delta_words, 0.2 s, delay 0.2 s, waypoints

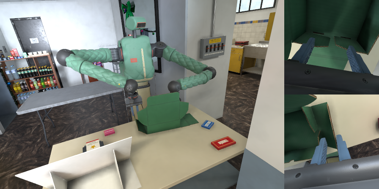R -100 532 918, 1 100 0, -98 1 -20, 22. L 186 592 982, 0 100 0, -15 0 99, 72. Base. Camera 676, -4 39 92, 100 10 0

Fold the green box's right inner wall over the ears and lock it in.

R left 30 down 1 near 7 tipaway 2 tipright 9 L right 2 down 14 away 1 tipaway 1 tipleft 1 open 2 B500500499
